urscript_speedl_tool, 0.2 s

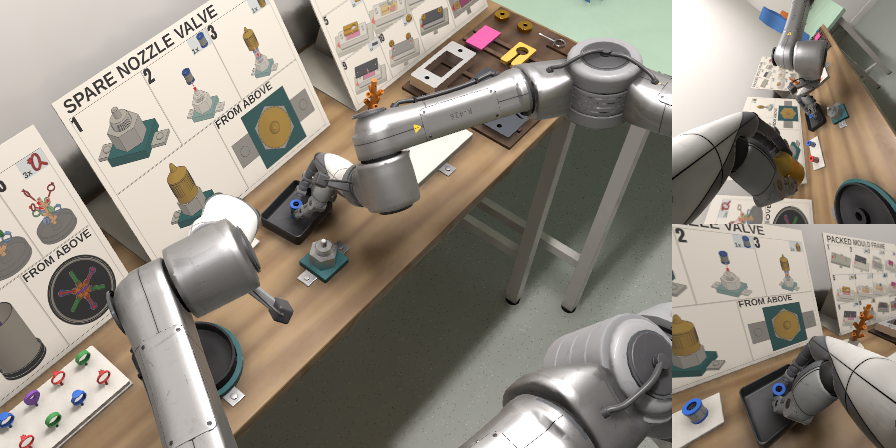R -60 1009 854, -54 84 -4, -8 0 100, 5, tips 16 35 134, 17 65 136, 7 48 69, -11 46 60. L -150 820 606, -37 91 20, -28 10 -96, 28, tips 15 -28 134, 26 -72 135, 7 -73 135, -11 -47 60. Camera 1887, 0 78 63, 100 0 0

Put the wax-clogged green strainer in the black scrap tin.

speedl(in_tool([-0.003, 0.002, -0.001, 0.02, -0.01, -0.03]), a=5) # right
rq_move(255) # right
set_thumb([-0.005, -0.045, 0.016]) # right
set_index([-0.010, 0.043, 0.016]) # right
set_middle([0.000, 0.000, 0.000]) # right
set_ring([0.000, 0.000, 0.000]) # right
speedl(in_tool([0.000, 0.000, 0.000, 0.00, 0.00, 0.00]), a=5) # left
rq_move(222) # left
set_thumb([0.000, 0.000, -0.005]) # left
set_index([0.000, 0.000, 0.000]) # left
set_middle([0.000, 0.000, 0.000]) # left
set_ring([0.000, 0.000, 0.000]) # left
